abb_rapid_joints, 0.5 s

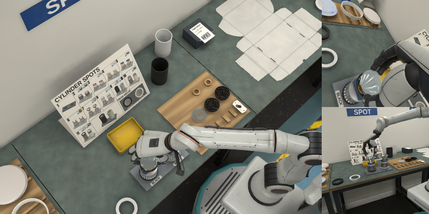R joints -35 -6 105 -15 51 -11, 503 327 172, 1 -1 -100, 83 55 0, 65, tips 21 24 176, 34 110 178, 9 110 178, -14 60 80, -31 60 72. Torso joints 325. Base. Camera 214 678 1566, 26 -36 -89, -76 -65 4
MoveAbsJ [-34.8,-5.5,105.1,-15.3,50.7,-11.2], vmax, fine, tool0;
g_MoveTo 64.9;
Set_thumb [21.5,23.6,176.5];
Set_index [33.8,110.0,178.2];
Set_middle [8.6,109.7,178.0];
Set_ring [-14.5,59.9,79.8];
Set_little [-31.3,60.0,72.4];
Set_torso [325.2];
Set_base [0.0,0.0,0.0];

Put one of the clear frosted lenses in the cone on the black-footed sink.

MoveAbsJ [-32.3,-5.6,106.1,-8.4,49.4,-15.4], vmax, fine, tool0;
g_MoveTo 50.1;
Set_thumb [21.6,32.8,175.4];
Set_index [32.7,105.2,177.8];
Set_middle [9.0,104.6,177.0];
Set_ring [-14.8,60.3,79.4];
Set_little [-30.7,59.9,72.4];
